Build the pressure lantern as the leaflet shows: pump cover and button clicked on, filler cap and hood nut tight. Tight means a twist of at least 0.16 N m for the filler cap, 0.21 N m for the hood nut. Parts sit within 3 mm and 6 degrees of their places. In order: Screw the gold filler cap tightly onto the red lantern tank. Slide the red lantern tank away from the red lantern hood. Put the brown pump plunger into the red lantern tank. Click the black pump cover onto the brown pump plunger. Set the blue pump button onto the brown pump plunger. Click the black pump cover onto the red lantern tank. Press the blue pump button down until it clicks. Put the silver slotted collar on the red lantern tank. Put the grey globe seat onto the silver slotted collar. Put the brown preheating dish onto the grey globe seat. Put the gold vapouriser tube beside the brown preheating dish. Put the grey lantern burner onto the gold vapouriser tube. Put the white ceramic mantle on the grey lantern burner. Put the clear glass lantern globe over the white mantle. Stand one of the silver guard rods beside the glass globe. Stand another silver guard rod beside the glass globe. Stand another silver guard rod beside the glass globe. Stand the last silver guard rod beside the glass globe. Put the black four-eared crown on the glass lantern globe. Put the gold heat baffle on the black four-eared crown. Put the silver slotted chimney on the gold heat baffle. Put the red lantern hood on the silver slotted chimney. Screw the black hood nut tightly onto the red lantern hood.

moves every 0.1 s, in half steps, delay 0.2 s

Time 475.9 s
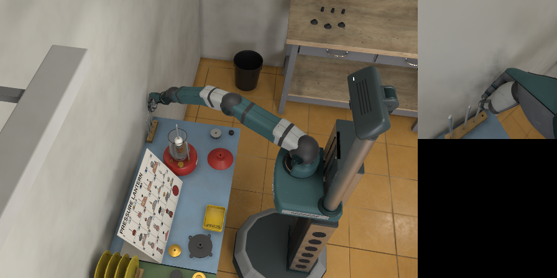C555 R421898577462591482458500591000t515537624i517554625m506544568e521815514

R501474502500500500500
R500486500
hold
hold
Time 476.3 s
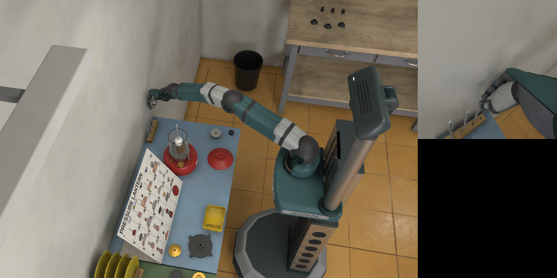C555 R421892578462591482458500591000t515537624i517554625m506544568e522810514

hold
R500498500
hold
R498496501
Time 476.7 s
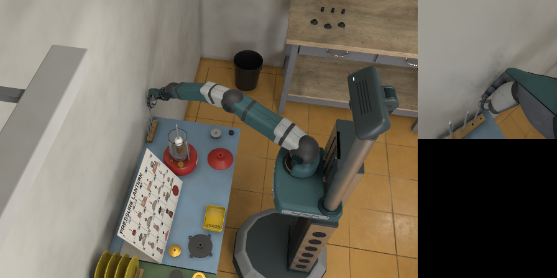C555 R421891578462591482458500591000t515537624i517554625m506544568e522810514

hold
R500498500
hold
hold
